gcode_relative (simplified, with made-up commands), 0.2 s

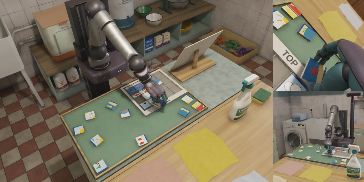R 593 70 69, 3 1 -100, 96 29 3, 45, tips 15 17 124, 24 76 126, 7 77 125, -10 41 57, -22 41 52. Base. Camera 1216 -447 950, -60 37 -70, 57 82 -5

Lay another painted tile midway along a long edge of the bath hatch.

G91 G1 X-18.7 Y5.6 Z0.0 A-0.2 B-0.7 C-9.5 S30.0
